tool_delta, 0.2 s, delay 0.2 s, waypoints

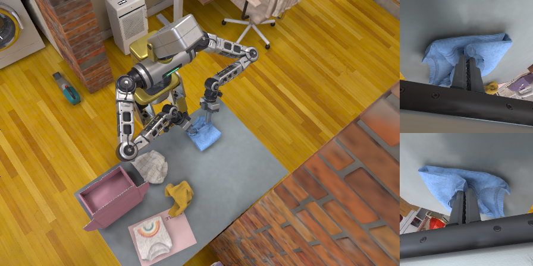R 81 1496 704, 56 83 -10, -55 46 70, 2. L 167 1496 771, -3 83 -56, 55 -46 -70, 3. Base. Camera 1546, 8 90 42, 100 -8 0

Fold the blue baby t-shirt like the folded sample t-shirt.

R502491505500500500498 L503509505500500500498 B491500500
